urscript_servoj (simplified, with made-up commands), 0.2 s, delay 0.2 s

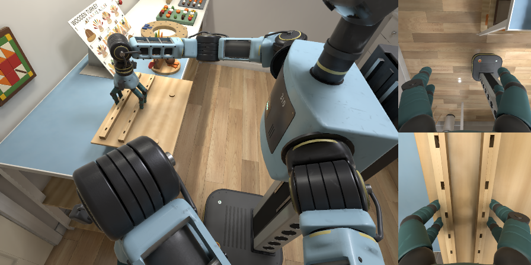R joints 71 22 -62 61 -116 98 32, 596 -177 894, 0 0 -100, -100 0 0, 78, tips 19 -46 131, 19 48 131, -19 48 131, -19 -47 132. L joints 148 87 -121 125 -72 110 -49, 341 344 1073, 0 0 -100, 0 -100 0, 112, tips 19 66 131, 19 -66 131, -19 -66 131, -19 66 131. Torso joints 670. Base. Camera 283 424 1468, 4 -66 -75, -99 -15 8
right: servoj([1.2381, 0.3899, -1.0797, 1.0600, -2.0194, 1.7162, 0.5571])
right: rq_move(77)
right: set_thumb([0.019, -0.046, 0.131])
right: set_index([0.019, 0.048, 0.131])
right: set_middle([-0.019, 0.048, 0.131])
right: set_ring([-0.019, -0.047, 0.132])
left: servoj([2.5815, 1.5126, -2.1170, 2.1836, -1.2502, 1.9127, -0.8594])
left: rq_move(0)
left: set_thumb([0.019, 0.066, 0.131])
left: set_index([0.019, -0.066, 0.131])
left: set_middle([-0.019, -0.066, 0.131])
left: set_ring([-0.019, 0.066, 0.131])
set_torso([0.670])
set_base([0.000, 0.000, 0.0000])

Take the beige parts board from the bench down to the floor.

right: servoj([1.2462, 0.3778, -1.0803, 1.0341, -2.0158, 1.7229, 0.5465])
right: rq_move(112)
right: set_thumb([0.019, -0.011, 0.124])
right: set_index([0.019, -0.006, 0.116])
right: set_middle([-0.019, -0.006, 0.117])
right: set_ring([-0.019, 0.005, 0.118])
left: servoj([2.5784, 1.5086, -2.1194, 2.1789, -1.2521, 1.9083, -0.8623])
set_base([-0.119, -0.010, 0.0000])
